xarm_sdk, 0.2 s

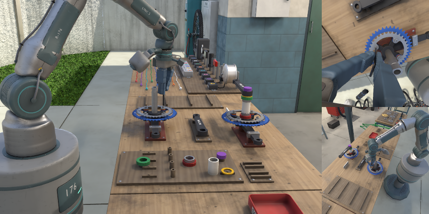R 340 461 137, -6 3 -100, -35 -94 0, 4. Base. Camera 680 -838 513, -24 92 -32, 97 26 0
arm.set_servo_cartesian([340.2, 460.9, 137.2, -179.7, 3.6, -20.4])
arm.set_gripper_position(35)
base.move(0.0, 0.0, 0.0)

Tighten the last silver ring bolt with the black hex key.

arm.set_servo_cartesian([341.0, 461.2, 133.8, -179.8, 3.4, -23.3])
arm.set_gripper_position(0)
